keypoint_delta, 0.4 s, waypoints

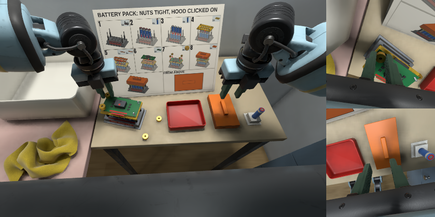R 208 373 289, 0 100 1, 100 0 6, 36. L -187 402 314, 0 100 1, 98 0 21, 18. Base. Head -3 58. Camera 1298, 0 84 54, 100 0 0

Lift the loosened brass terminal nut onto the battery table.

R500501500500500499500500500 L499501500477500520525500480 B500500500 E500500
